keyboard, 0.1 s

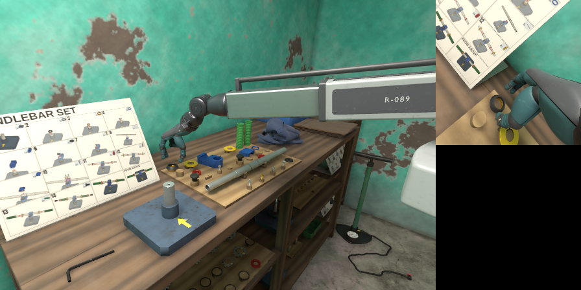R -157 374 848, -2 100 1, -89 -2 45, 54, tips 15 13 122, 24 82 123, 6 82 123, -9 31 78, -18 32 71. Base. Camera 433, 1 36 93, 100 -2 0

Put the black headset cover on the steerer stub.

> a1 f5
